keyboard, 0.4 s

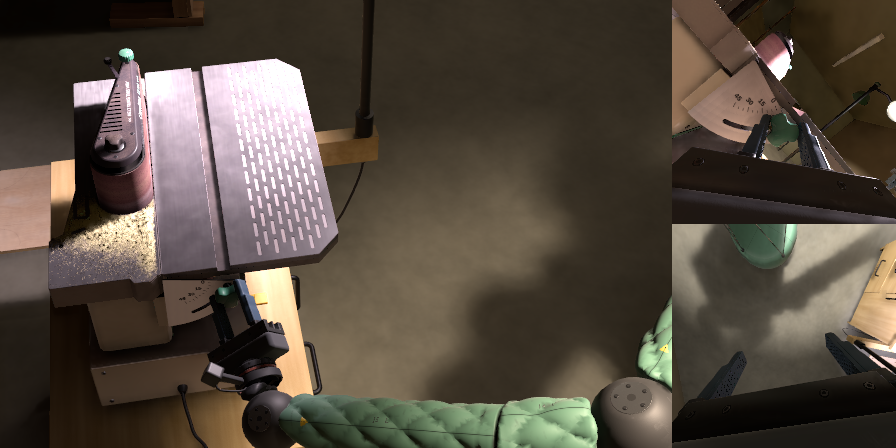R 608 1015 1590, 0 100 0, -81 0 -58, 110. L -152 1239 943, -35 -23 91, 78 -61 14, 38. Camera 2152, 1 75 66, 100 -1 0

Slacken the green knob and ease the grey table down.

R> a1 L> r3 s1 i3 l15 x20
